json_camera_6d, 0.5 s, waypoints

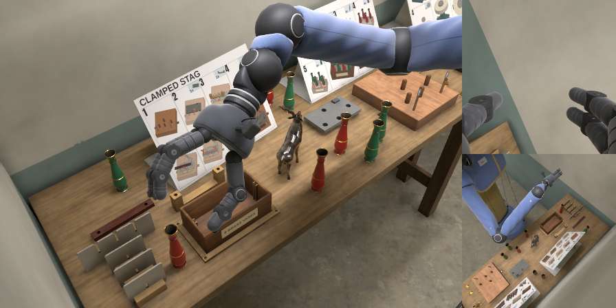R -72 78 678, -47 85 -21, -75 -52 -41, 92, tips 0 -63 177, 15 52 178, -15 52 178. Base. Camera 1748, -5 -71 -70
{"arm": {"position": [-0.072, 0.078, 0.678], "rotation": [0.459, 0.032, -0.888, -0.752, -0.518, -0.408], "gripper": 0.092, "thumb": [0.000, -0.063, 0.177], "index": [0.015, 0.052, 0.178], "middle": [-0.015, 0.052, 0.178]}, "base": [0.000, 0.000, 0.000]}

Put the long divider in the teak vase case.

{"arm": {"position": [-0.144, 0.080, 0.758], "rotation": [0.749, 0.335, -0.572, -0.504, -0.273, -0.819], "gripper": 0.054, "thumb": [0.000, -0.044, 0.177], "index": [0.015, 0.029, 0.178], "middle": [-0.015, 0.029, 0.178]}, "base": [0.000, 0.000, 0.000]}
